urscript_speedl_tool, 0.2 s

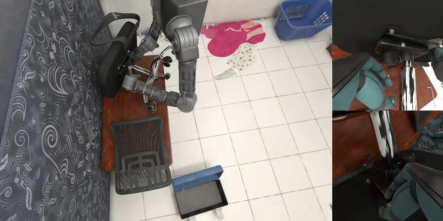R -220 1149 854, -55 48 68, -33 63 -71, 9, tips 15 29 124, 16 64 125, 6 43 75, -10 40 66. L -190 1173 676, 53 62 58, 82 -55 -17, 22, tips 15 -29 124, 21 -66 126, 4 -66 125, -12 -66 122. Base. Camera 1839, 1 94 34, 100 -1 0

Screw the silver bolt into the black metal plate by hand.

speedl(in_tool([-0.018, 0.021, 0.011, 0.07, -0.01, -0.09]), a=5) # right
rq_move(230) # right
set_thumb([0.000, 0.000, 0.000]) # right
set_index([0.000, 0.000, 0.000]) # right
set_middle([0.000, 0.000, 0.000]) # right
set_ring([0.000, 0.000, 0.000]) # right
speedl(in_tool([0.000, 0.000, 0.000, 0.00, 0.00, 0.00]), a=5) # left
rq_move(196) # left
set_thumb([0.000, 0.000, 0.000]) # left
set_index([0.000, 0.000, 0.000]) # left
set_middle([0.000, 0.000, 0.000]) # left
set_ring([0.000, 0.000, 0.000]) # left
set_base([0.000, 0.000, 0.00])
